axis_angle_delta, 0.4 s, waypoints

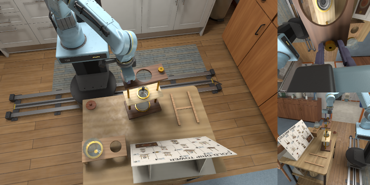R 519 296 1067, 0 0 -100, 99 15 0, 33. Base. Camera 1002 275 1742, -49 8 -87, 15 99 0

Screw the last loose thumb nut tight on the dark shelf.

position: 0.8 -0.8 0.0; rotation: 0.01 0.00 1.00 42.7
base: 0.0 0.0 0.0
